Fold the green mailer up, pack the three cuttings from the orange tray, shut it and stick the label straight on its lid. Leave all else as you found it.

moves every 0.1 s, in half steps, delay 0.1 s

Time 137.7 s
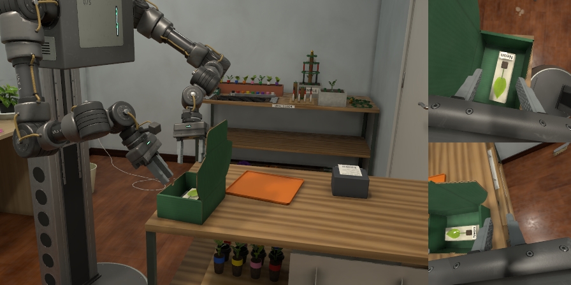C516 R470608516560580499477516404025e375584529 L482613565500588453407517532062e501544657

Re492484506
hold
L500500500
hold
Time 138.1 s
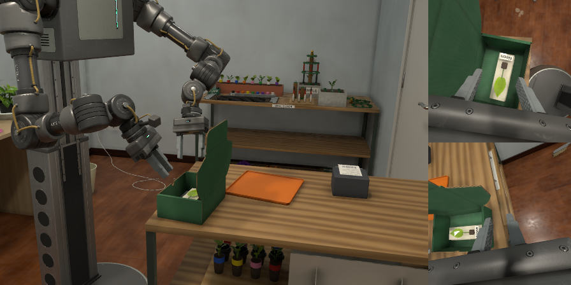C516 R469605516560580499477516404025e374580530 L482610565500588453407516532062e500540657

hold
B497500500
B486500500
B472500500
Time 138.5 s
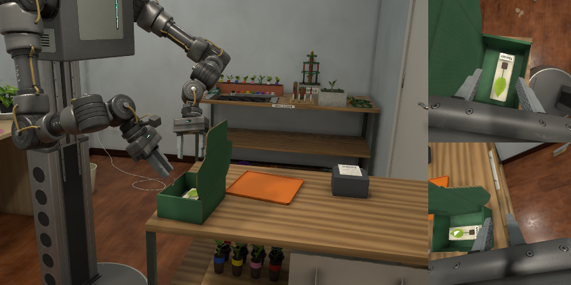C516 R470605516560580499477516404025e374580530 L482609565500588453407516532062e500540657

R494496502 B462500500
B464500500
B476500499
hold
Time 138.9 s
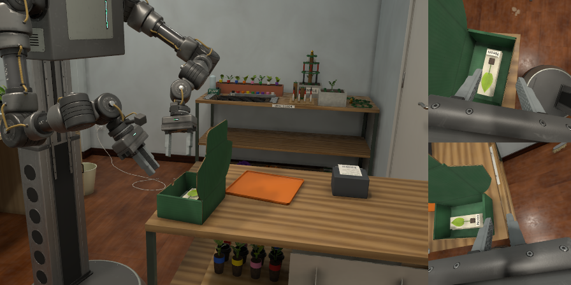C516 R457605522560580499478516404025e363580536 L470609571500588453407517532062e489540663

hold
hold
hold
hold
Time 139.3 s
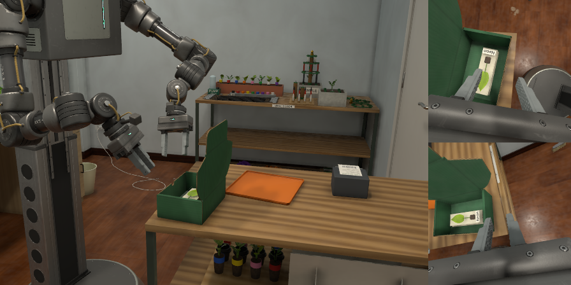C516 R457606522560580499477516404025e360580537 L469610571499589454407516532062e487540664

hold
hold
hold
hold
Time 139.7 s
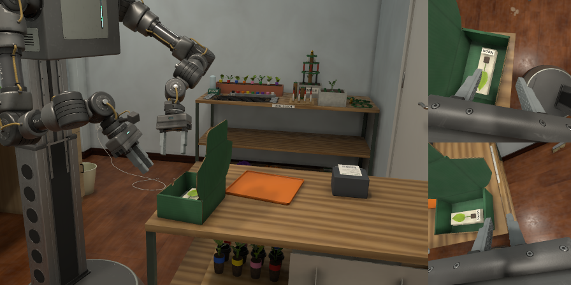C516 R455604523560580499477516404025e360580537 L468609572500588453407517532062e487540664

hold
R500492510493504495516 L512490516502496503480
R506488518487506490500 L529484531507494505500
R510488523484508490500 L541482539508492507500
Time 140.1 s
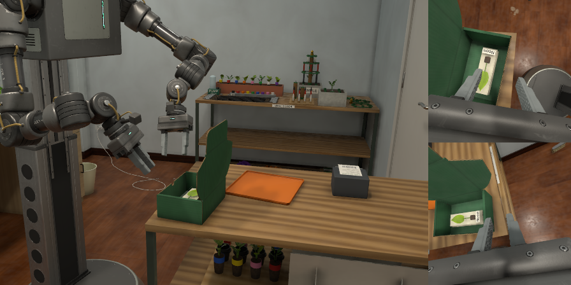C516 R456604523561579498477515404025e360580538 L469609573499589454406516531062e487539664

R512488521483508491500 L542484538508494507500
R509488518483508491500 L540482535506494508500
R508488517484508490500 L535484531507492505500
R507488515487508490500 L533484530507492505500
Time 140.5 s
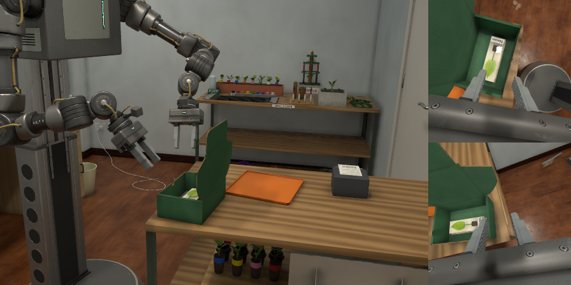C516 R459602528566574485472506404041e349581541 L478605580497591458404509527042e491534669

R505490516487506490500 L536484530507494505500
R513488520481502489500 L552484540503492508500
R524484521475498487500 L572484553497488510500
R531484514474486490500e532488470 L588484558490486510500
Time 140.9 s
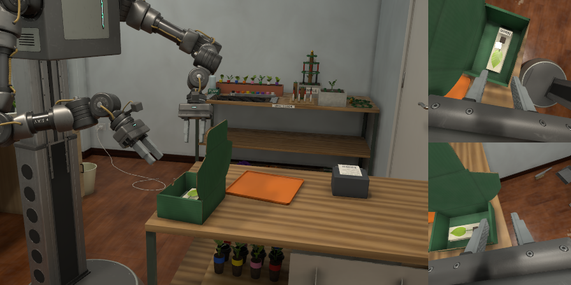C516 R460600531570567476469498405041e349578530 L486602587495592462403505522042e493530674

R534488504482472496500e508480448 L595490553479486509500
R529494492491466502500e498466423 L591496545472486507500
R520500484498466507500e505458415 L586502539470488503500
R518502481500464510500e515458425 L571502528476490501500
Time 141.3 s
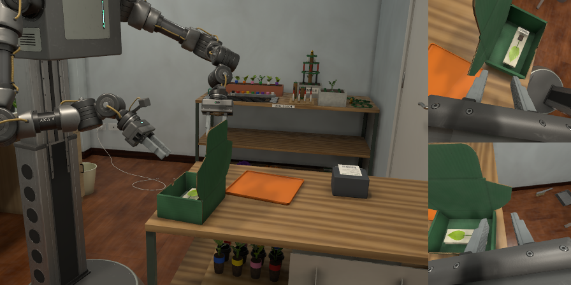C516 R467597533576561479485485402041e353574520 L505600598494586450401500512042e493528691

R518506481501462512500e527462438 L538502516486494501500
R519506482503462513500e538460445
R518504478503462513500
R518502478504462512500 L499498498
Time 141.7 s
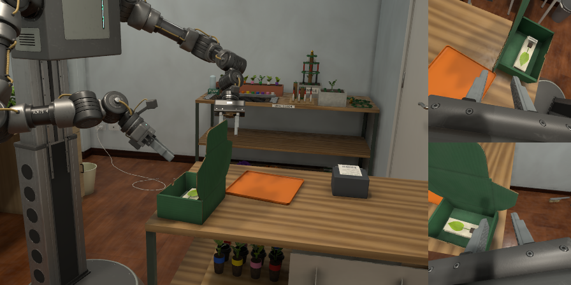C516 R471598530575566499512485402041e358566507 L514600602495580440400500508042e491529697

R518504478503460513500
R520504480503462513500
R521502481501462512500
R521502481501462512500
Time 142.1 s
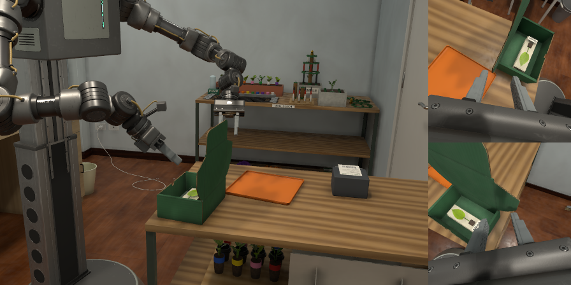C516 R475599525567572519539488409041e368557498 L514600602495580440400500508042e491529698

R521502481501460512500
R521502481501462512500
R521502481501462512500
R521502481500462513500
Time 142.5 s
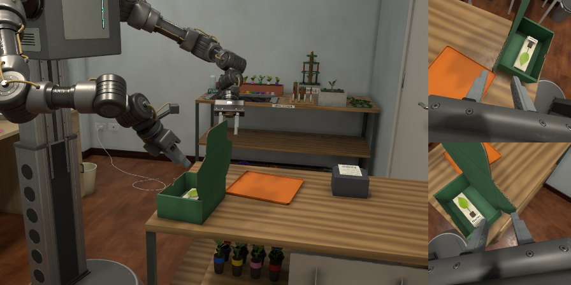C516 R480599521553576537563493423041e382548494 L514600602496580440400500508042e491529698

R522502483500462513500
R517502486500470510500
R508500491499484506500
hold
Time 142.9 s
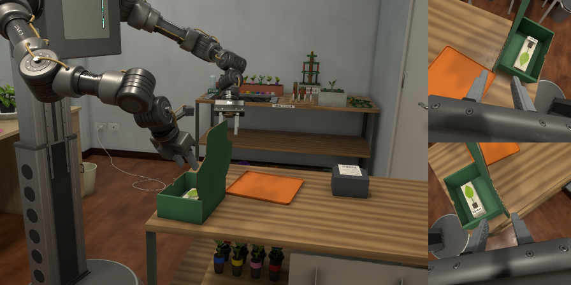C516 R484600518537579548580499440041e401535496 L514600602496580440400500508042e491529698

hold
hold
hold
R510520510501500502500 L500520484501500502500
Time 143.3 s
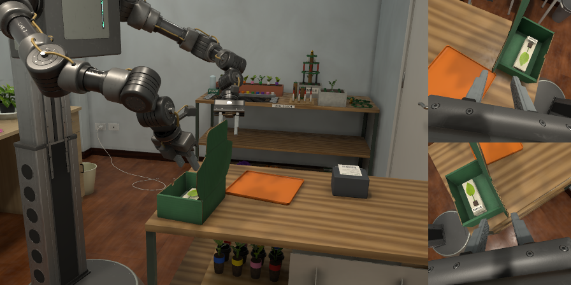C516 R484600517534580550583500444041e403533497 L514600602495580440400500508042e491529697

R519538518502500503500 L501540469502500503500
R524548524502502506500 L499550460502500506500
R522546521501502504500 L500546462
R512528516 L499528476501500502500
